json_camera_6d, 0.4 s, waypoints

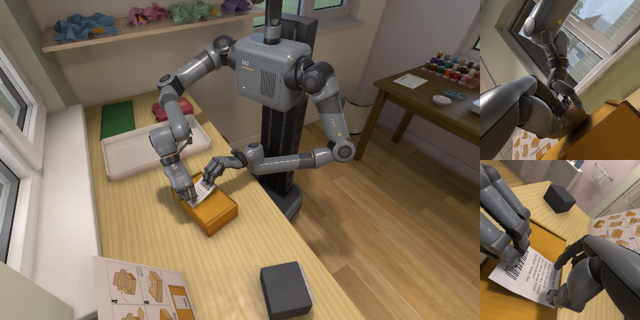R -183 126 875, 2 73 68, 51 58 -64, 21, tips 17 20 123, 26 72 125, 6 44 75, -13 40 66. L -119 74 912, -61 79 -6, 47 42 78, 0, tips 17 -41 123, 24 -54 124, 6 -52 125, -13 -50 120. Base. Camera 783, -2 -73 -69
{"right": {"position": [-0.183, 0.126, 0.875], "rotation": [0.862, -0.359, 0.358, 0.507, 0.583, -0.635], "gripper": 0.021, "thumb": [0.017, 0.020, 0.123], "index": [0.026, 0.072, 0.125], "middle": [0.006, 0.044, 0.075], "ring": [-0.013, 0.040, 0.066]}, "left": {"position": [-0.119, 0.074, 0.912], "rotation": [-0.639, -0.444, 0.628, 0.471, 0.419, 0.776], "gripper": 0.000, "thumb": [0.017, -0.041, 0.123], "index": [0.024, -0.054, 0.124], "middle": [0.006, -0.052, 0.125], "ring": [-0.013, -0.050, 0.120]}, "base": [0.000, 0.000, 0.000]}

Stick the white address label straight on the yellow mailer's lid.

{"right": {"position": [-0.183, 0.137, 0.885], "rotation": [0.862, -0.359, 0.358, 0.507, 0.582, -0.636], "gripper": 0.021, "thumb": [0.017, 0.020, 0.123], "index": [0.026, 0.072, 0.125], "middle": [0.006, 0.044, 0.075], "ring": [-0.013, 0.040, 0.067]}, "left": {"position": [-0.119, 0.076, 0.915], "rotation": [-0.637, -0.449, 0.627, 0.486, 0.397, 0.778], "gripper": 0.000, "thumb": [0.018, -0.054, 0.118], "index": [0.024, -0.048, 0.122], "middle": [0.006, -0.045, 0.122], "ring": [-0.013, -0.049, 0.119]}, "base": [0.000, 0.000, 0.000]}
